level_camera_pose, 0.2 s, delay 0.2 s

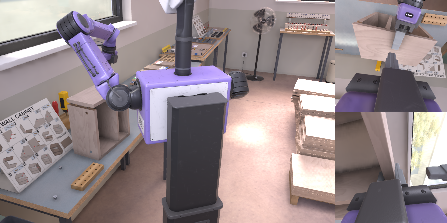R -321 559 1412, -89 0 45, 0 -100 0, 22. L -302 459 1421, -19 98 8, -41 0 -91, 0. Base. Camera 1663, 0 42 91, 100 -1 0
R420640603411500545500400500022 L424615605481598508459500409000 B500500500

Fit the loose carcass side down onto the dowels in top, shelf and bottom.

R420641603411500545500400500000 L409627613481598508459500409000
